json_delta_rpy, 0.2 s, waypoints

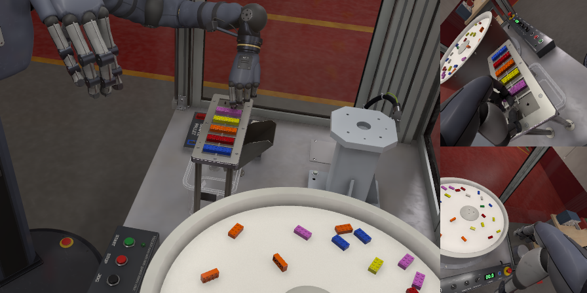R 611 -11 1380, 0 0 -100, 100 0 0, 96, tips 15 -12 123, 21 106 124, 4 106 125, -13 107 122, -28 104 102. L 383 521 975, 0 2 -100, -60 80 2, 1, tips 17 -36 104, 18 -61 109, 6 -44 65, -10 -42 58, -22 -41 52. Base. Camera 1146 -297 1721, -55 56 -62, 68 73 6

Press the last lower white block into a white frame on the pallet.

{"right": {"position": {"x": -0.5, "y": 0.3, "z": 0.5}}, "left": {"position": {"x": 0.8, "y": 2.0, "z": -0.2}, "rotation": {"roll": -0.5, "pitch": 1.0, "yaw": 0.0}, "grip": 0.00, "thumb": {"thumb_x": 3.0, "thumb_y": -14.0, "thumb_z": -6.0}, "index": {"index_x": 4.0, "index_y": 20.0, "index_z": -15.0}, "middle": {"middle_x": 0.0, "middle_y": -1.0, "middle_z": -1.0}, "ring": {"ring_x": 0.0, "ring_y": -1.0, "ring_z": -1.0}, "little": {"little_x": 0.9, "little_y": -0.7, "little_z": -0.7}}, "base": {"forward": -0.1, "left": 0.0, "turn_left": 0.0}}
